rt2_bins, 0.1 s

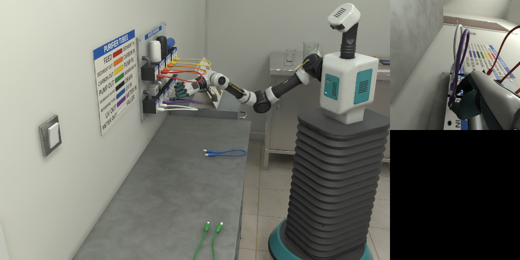R 687 -431 1034, 77 -43 -47, 58 77 25, 2, tips 15 35 123, 16 59 124, 7 45 63, -10 42 57, -22 41 51. Base. Camera 1415 1257 1668, -41 -82 -40, -90 45 0

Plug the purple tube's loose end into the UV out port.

0 129 128 128 128 128 128 255 128 128 128 128 128 128 128 128 128 128 128 128 128 128 128 128 128 128
